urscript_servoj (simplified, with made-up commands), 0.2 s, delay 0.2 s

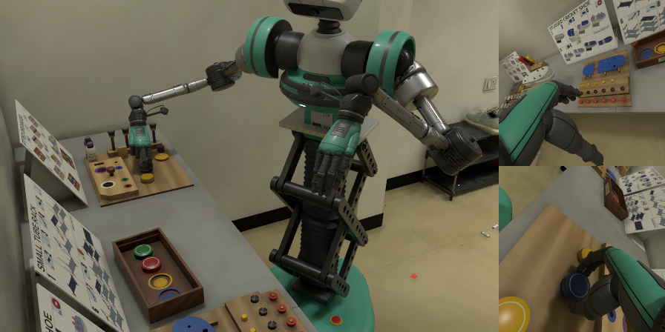R joints -27 52 36 71 98 -78 -99, 266 -590 40, 6 -3 -100, 62 79 1, 48, tips 15 17 124, 24 80 126, 6 80 125, -10 43 56, -22 42 51. L joints 37 49 -18 128 45 -100 39, 456 229 314, 0 0 -100, -100 0 0, 96, tips 15 12 123, 21 -106 124, 4 -106 125, -13 -107 122, -28 -104 102. Torso joints 307. Base. Camera 1344 621 844, -73 -50 -46, -57 82 -1
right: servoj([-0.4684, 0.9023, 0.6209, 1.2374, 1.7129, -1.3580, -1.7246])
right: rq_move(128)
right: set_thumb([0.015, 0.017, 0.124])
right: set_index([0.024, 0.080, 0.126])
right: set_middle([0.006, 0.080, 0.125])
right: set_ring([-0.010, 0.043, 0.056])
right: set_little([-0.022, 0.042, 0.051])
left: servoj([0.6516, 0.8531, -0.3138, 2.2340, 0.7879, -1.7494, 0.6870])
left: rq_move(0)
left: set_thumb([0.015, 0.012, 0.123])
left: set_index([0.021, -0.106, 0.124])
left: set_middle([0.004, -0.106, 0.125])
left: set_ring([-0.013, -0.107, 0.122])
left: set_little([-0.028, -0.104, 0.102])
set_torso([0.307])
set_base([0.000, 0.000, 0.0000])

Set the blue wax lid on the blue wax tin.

right: servoj([-0.4586, 0.8994, 0.6084, 1.2257, 1.7092, -1.3519, -1.7341])
right: rq_move(123)
right: set_thumb([0.015, 0.015, 0.124])
right: set_index([0.024, 0.081, 0.125])
right: set_middle([0.006, 0.081, 0.125])
right: set_ring([-0.010, 0.042, 0.056])
right: set_little([-0.021, 0.042, 0.051])
set_base([0.000, 0.000, -0.0001])
